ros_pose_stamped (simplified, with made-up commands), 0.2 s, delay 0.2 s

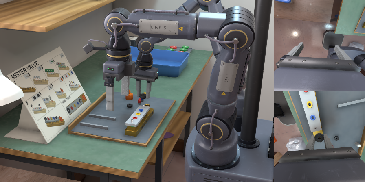R 428 -224 915, 0 0 -100, 99 -11 0, 31. L 327 361 1135, 0 0 -100, 0 -100 0, 110. Base. Camera -96 1501 1630, 29 -89 -36, -95 -31 2
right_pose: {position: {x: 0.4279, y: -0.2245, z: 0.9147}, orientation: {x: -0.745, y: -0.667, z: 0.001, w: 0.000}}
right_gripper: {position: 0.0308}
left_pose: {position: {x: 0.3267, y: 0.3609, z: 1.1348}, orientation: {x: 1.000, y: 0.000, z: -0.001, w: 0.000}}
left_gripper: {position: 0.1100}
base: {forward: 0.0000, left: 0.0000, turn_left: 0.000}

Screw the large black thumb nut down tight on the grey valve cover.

right_pose: {position: {x: 0.4258, y: -0.1689, z: 0.9220}, orientation: {x: -0.421, y: -0.907, z: 0.000, w: 0.001}}
right_gripper: {position: 0.0257}
left_pose: {position: {x: 0.3265, y: 0.3609, z: 1.1348}, orientation: {x: 1.000, y: 0.000, z: -0.001, w: 0.000}}
base: {forward: -0.0001, left: -0.0001, turn_left: 0.000}
